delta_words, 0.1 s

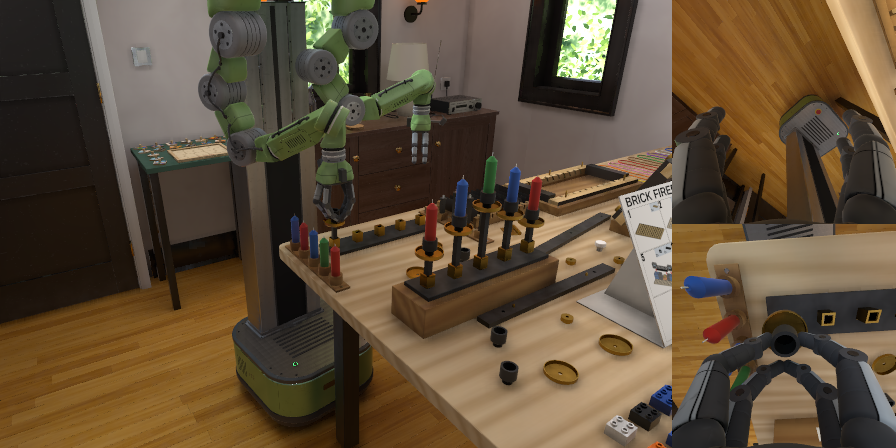R -7 484 1187, 3 100 -2, 88 -1 47, 23, tips 19 -18 146, 18 21 146, -18 4 146, -18 -6 146. L 295 471 1722, 0 100 0, -13 0 -99, 126, tips 18 74 147, 18 -74 147, -18 -74 147, -18 74 147. Base. Camera 599, -1 40 92, 100 2 0

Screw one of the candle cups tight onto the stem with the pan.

R left 9 down 1 cw 29 close 15t500517493i500475490m500475484r500525485 L right 0 tipaway 0 B500500500
